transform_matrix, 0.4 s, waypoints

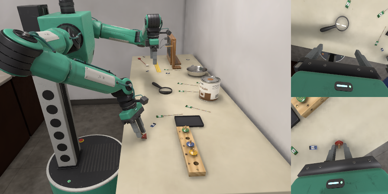R 384 -498 827, 32 -19 -93, -50 -86 0, 26. L 498 -58 1011, 0 0 -100, 0 -100 0, 110. Base. Camera 354 -1202 1344, 7 89 -45, 100 -9 -3
right matrix: 0.803 -0.503 0.319 0.384 -0.467 -0.864 -0.187 -0.498 0.370 0.001 -0.929 0.827; gripper: 0.026
left matrix: 1.000 0.000 -0.002 0.498 0.000 -1.000 0.002 -0.058 -0.002 -0.002 -1.000 1.011; gripper: 0.110
base: 0.000 0.000 0.000

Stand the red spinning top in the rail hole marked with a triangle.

right matrix: 0.803 -0.504 0.320 0.384 -0.468 -0.864 -0.187 -0.498 0.370 0.001 -0.929 0.827; gripper: 0.005
left matrix: 1.000 0.000 -0.001 0.498 0.000 -1.000 0.002 -0.058 -0.001 -0.002 -1.000 1.011
